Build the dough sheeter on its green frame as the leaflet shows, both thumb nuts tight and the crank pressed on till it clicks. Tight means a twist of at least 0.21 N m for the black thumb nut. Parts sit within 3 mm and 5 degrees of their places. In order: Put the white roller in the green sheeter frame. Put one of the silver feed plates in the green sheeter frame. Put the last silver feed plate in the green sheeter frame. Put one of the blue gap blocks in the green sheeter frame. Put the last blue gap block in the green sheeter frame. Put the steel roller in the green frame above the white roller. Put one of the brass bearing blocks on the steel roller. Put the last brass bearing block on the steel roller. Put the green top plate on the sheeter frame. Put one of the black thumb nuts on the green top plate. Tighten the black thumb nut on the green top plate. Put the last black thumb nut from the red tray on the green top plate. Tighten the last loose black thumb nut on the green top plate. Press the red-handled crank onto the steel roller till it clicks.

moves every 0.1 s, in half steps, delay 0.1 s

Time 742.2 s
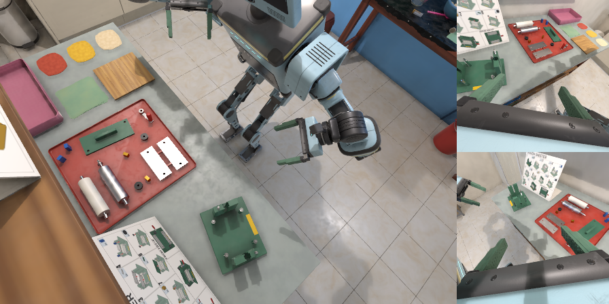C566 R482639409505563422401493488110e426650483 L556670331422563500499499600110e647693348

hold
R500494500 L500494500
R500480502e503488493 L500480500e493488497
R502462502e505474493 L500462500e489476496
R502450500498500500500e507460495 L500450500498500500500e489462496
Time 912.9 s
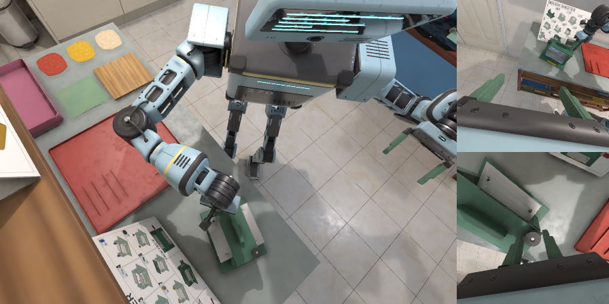C566 R510703287500600500401500517039e449654333 L642652309443562447431499573110e696678380

R500500500500390500500
R500500500500388498500
R500500500500388498500
R500500500500388500500
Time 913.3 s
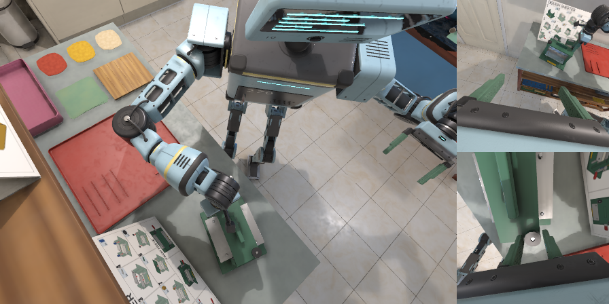C566 R510703286501600500429500430039e449653333 L642652309443562447431499573110e696678380

R500500500500388500500
R500500500500388500500
R500500500500388500500
R500500502500390500500e500488498
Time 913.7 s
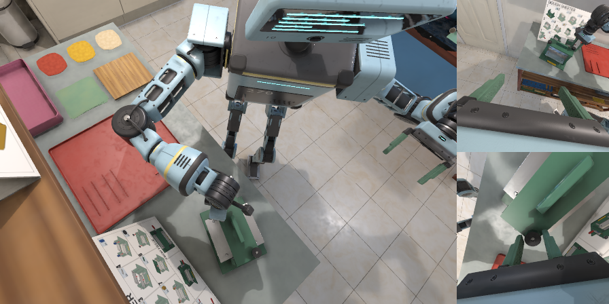C566 R510703286500600500494500400039e449652333 L642652309443562447431499573110e696678380

R500500500500388500500
R500500500500390500500
R500500500502388500500
R500500500502388500500
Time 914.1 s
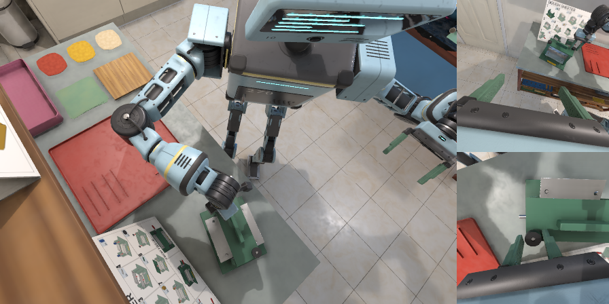C566 R510703287500600500577500436039e449650333 L642652309443562447431499573110e696678380

R500500500500388500500
R500500500500388498500
R500500500500390498500
R500500500500390500500
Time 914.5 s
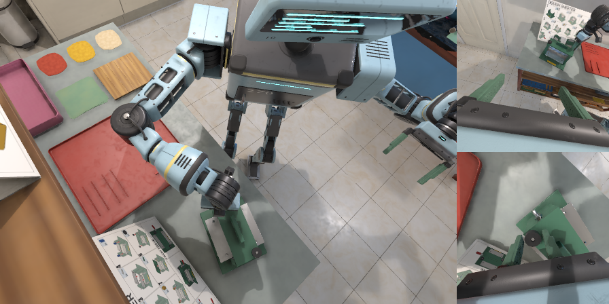C566 R510703287500600500600500504039e449650333 L642652309443562447431499573110e696678380

R500500500500396500500
R500500500500434500500
R500500500500476500500
hold
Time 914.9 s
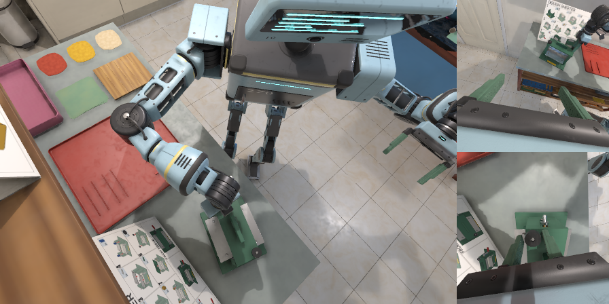C566 R510703287500600500580500560039e449650333 L642652309443562447431499573110e696678380

R500500500500500500461
hold
hold
hold
